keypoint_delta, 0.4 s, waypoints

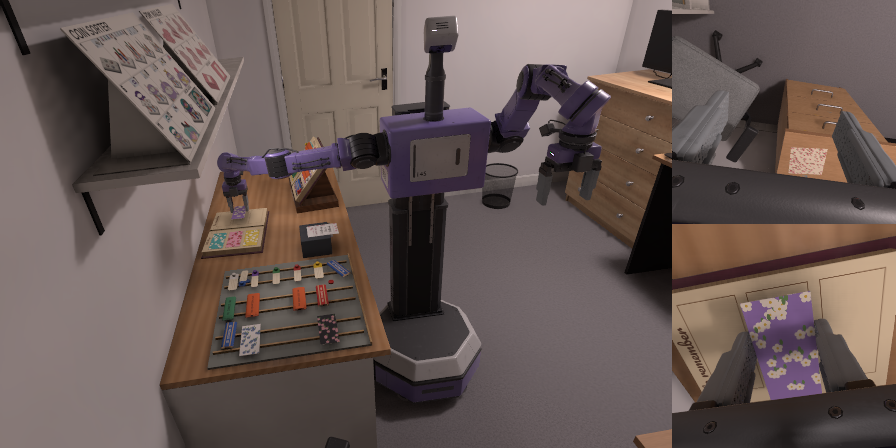R -478 822 1586, 1 100 0, 100 -1 7, 53. L 488 473 865, 0 100 0, 99 0 11, 94. Base. Camera 884, -4 51 86, 100 8 0

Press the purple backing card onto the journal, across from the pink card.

R501508500503499500494500498 L500500500 B500500500
